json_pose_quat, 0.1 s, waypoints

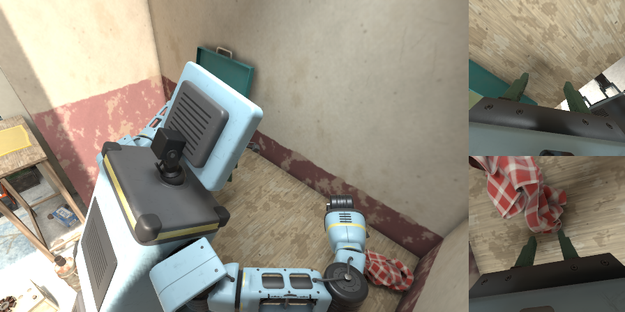R 601 -343 58, 6 -33 -94, -98 -18 0, 43. L 395 94 207, 0 0 -100, -77 -63 0, 71. Base. Camera -10 -488 924, 43 61 -66, 83 -56 2
{"right": {"position": [0.601, -0.343, 0.058], "rotation": [0.108, 0.756, -0.632, 0.132], "gripper": 0.043}, "left": {"position": [0.395, 0.094, 0.207], "rotation": [0.001, -0.904, 0.428, 0.003], "gripper": 0.071}, "base": [0.000, 0.000, 0.000]}

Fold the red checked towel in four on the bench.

{"right": {"position": [0.601, -0.343, 0.043], "rotation": [0.147, 0.746, -0.625, 0.175]}, "left": {"position": [0.396, 0.094, 0.206], "rotation": [0.001, -0.903, 0.430, -0.001]}}
